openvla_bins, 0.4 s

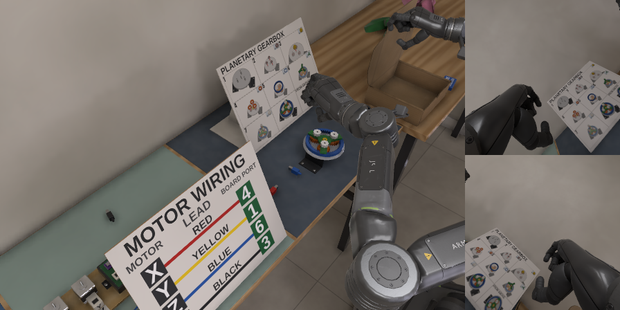R 454 -339 1181, -64 20 74, -65 -66 -38, 20, tips 17 23 107, 17 71 108, 7 44 74, -10 41 66, -21 39 59. L 193 -128 1003, -39 12 91, 33 94 1, 19, tips 17 -23 106, 17 -71 108, 7 -44 74, -10 -40 66, -22 -39 60. Base. Camera 958, 0 -70 -72

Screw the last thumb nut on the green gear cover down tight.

128 128 128 128 128 128 53 128 128 128 128 128 128 128 128 128 128 128 128 128 128 128 122 126 114 139 121 135 52 128 128 128 128 128 128 128 128 128 128 128 128 128 128 128 128 128 128
